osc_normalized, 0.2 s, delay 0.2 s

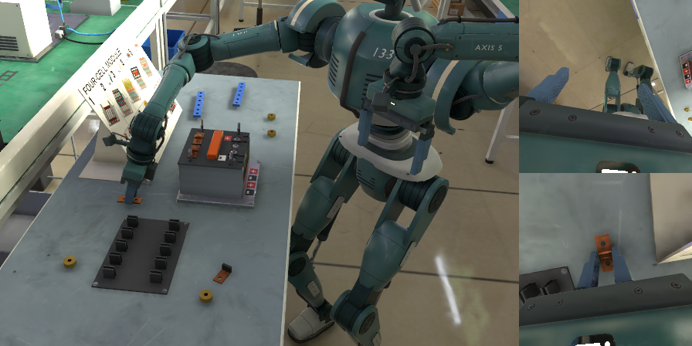R 583 -292 15, 20 -18 -96, -70 -71 -1, 21. L 328 257 330, 0 0 -100, 0 -100 0, 110. Base. Camera 1037 704 824, -55 -62 -57, -76 64 4

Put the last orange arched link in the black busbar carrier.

[-0.047, 0.042, 0.205, 0.000, -0.001, 0.008, 1.00, 0.000, 0.000, 0.000, 0.000, 0.000, 0.000, -1.00, 0.000, 0.000, 0.000]
